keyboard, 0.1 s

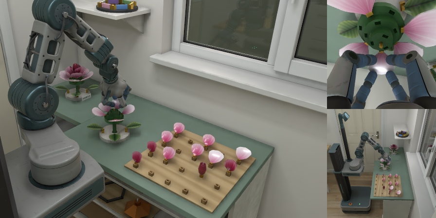R -171 628 1251, 9 86 50, -58 -36 73, 34, tips 0 -26 157, 26 0 158, 0 27 158, -27 0 158. Base. Camera 771, 2 47 88, 100 -4 0

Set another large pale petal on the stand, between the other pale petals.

> f2 w1 x15
